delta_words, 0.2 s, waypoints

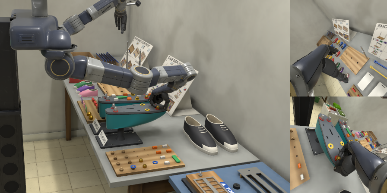R 94 600 1532, -5 100 2, -87 -5 50, 6, tips 17 30 107, 18 60 109, 6 43 74, -10 40 66, -22 39 59. L -115 325 2090, 0 100 0, -1 -1 -100, 96, tips 15 12 123, 21 -106 124, 4 -106 125, -13 -107 122, -28 -104 102. Base. Camera 753, 2 33 94, 100 -6 0

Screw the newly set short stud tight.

R right 1 down 1 near 1 cw 7 close 6t503513493i503489492m500500497r500500497l501500498 L right 0 tipaway 0 B500500500
